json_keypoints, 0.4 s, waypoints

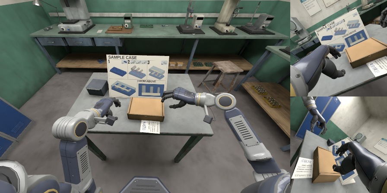R 472 -102 167, 24 53 -82, 34 74 58, 40, tips 15 19 124, 24 74 126, 6 74 125, -10 41 66, -22 39 60. L 421 156 152, 30 -25 -92, -95 -1 -31, 51, tips 15 -14 124, 24 -79 125, 6 -80 125, -10 -40 66, -21 -39 59. Base. Camera 112 2 594, 69 2 -73, 3 -100 0
{"right": {"points": [443.2, -164.8, 265.2, 462.1, -123.9, 150.0, 482.2, -79.4, 184.6], "thumb": [14.6, 19.3, 123.9], "index": [24.0, 74.0, 125.5], "middle": [6.3, 74.5, 125.1], "ring": [-9.9, 40.7, 65.6], "little": [-21.7, 39.2, 59.8]}, "left": {"points": [384.5, 186.2, 262.7, 387.3, 155.6, 141.5, 454.4, 156.1, 163.4], "thumb": [15.3, -13.8, 124.1], "index": [24.2, -79.0, 125.1], "middle": [6.5, -79.7, 125.1], "ring": [-9.6, -40.5, 66.0], "little": [-21.1, -38.5, 59.2]}, "base": [0.0, 0.0, 0.000]}

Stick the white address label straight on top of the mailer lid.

{"right": {"points": [443.2, -164.8, 265.1, 462.2, -123.8, 150.0, 482.2, -79.6, 184.4], "thumb": [14.7, 19.8, 124.3], "index": [24.0, 74.1, 125.5], "middle": [6.3, 74.5, 125.0], "ring": [-9.9, 40.7, 65.2], "little": [-21.2, 39.8, 59.6]}, "left": {"points": [390.7, 186.4, 261.6, 390.5, 155.8, 139.9, 460.8, 154.4, 162.5], "thumb": [15.3, -9.3, 124.2], "index": [23.7, -83.5, 125.1], "middle": [6.5, -84.1, 125.1], "ring": [-9.6, -40.5, 65.8], "little": [-20.7, -38.6, 59.0]}, "base": [0.0, 0.2, 0.000]}
